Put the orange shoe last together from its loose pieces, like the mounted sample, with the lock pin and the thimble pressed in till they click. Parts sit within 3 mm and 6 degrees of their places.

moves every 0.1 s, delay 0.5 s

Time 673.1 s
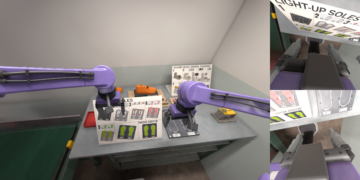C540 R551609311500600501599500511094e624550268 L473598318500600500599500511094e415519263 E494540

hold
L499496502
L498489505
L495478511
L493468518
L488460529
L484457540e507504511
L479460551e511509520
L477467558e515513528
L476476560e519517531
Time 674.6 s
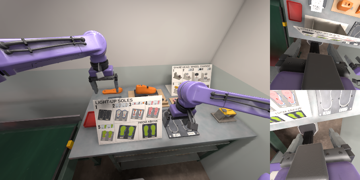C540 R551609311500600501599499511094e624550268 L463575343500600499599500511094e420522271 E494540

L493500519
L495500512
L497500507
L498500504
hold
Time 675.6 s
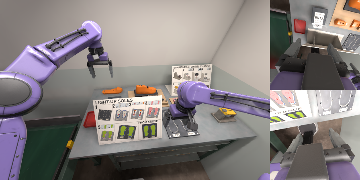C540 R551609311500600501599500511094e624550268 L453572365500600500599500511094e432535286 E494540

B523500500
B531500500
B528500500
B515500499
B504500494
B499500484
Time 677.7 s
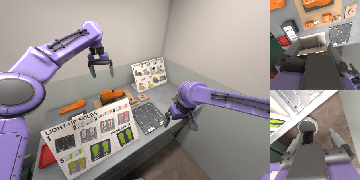C540 R552609310500600501599500511094e623551271 L454572366500600500599500511094e431536284 E494540

L498500500 B500500441
B500500450
B500500460
R499500500 L498500499 B500500471
B500500483
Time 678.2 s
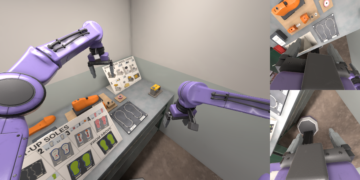C540 R552609311500600501599500511094e624551268 L454572366500600500599500511094e433536286 E494540

R498500501 L497500499
hold
L498500500
hold
hold
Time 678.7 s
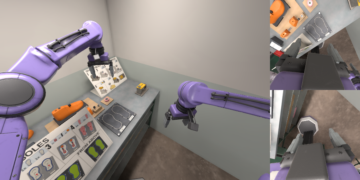C540 R551609311500600501599500511094e623551268 L454572365500600500599500511094e432536286 E494540

hold
E504500
E523502
E554506
E589510
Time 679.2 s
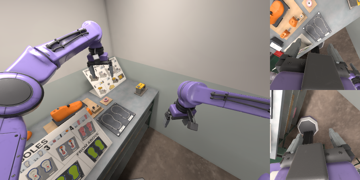C540 R551609311500600501599500511094e624550268 L453572365500600500599500511094e432535286 E494540

E618513
E632514
E629514
E609512
E575508
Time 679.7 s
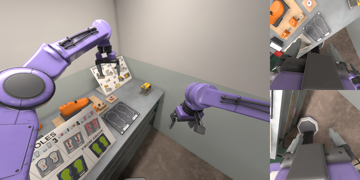C541 R564608302501600501600500495094e628550248 L476572372500600500600500495094e443535297 E503541

hold
hold
hold
hold
hold
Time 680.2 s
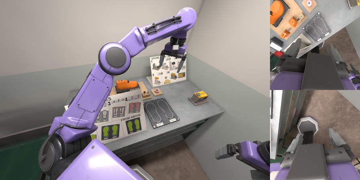C545 R595607252501600500578500438094e615549170 L564570360500600500578500437094e493534319 E539545

hold
L495500503500496500500
L489500507500491500500
L479500513500482500500
L471500517500475500496
L462499521500468500500
L455499524500463500500
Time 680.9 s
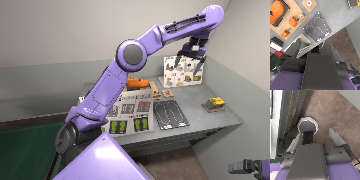C545 R595607249501600500576500435094e613549166 L569570358500600500575500434094e496533319 E541545

L452499524500460500500
L451500524500458500496e462486503
L451500521500458500500e464488502
L450500520500458500500
L450499517500459500500
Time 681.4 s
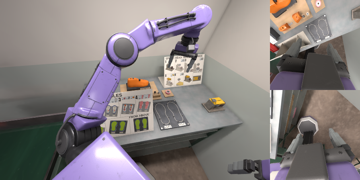C545 R595607249501600500576500435094e613549166 L558570364500600500593500463090e485528322 E541545

L450499515500459500495
L450499512499459500500
L450500510499458501500e472490490
L451500509499458501500
L451500507500459501496
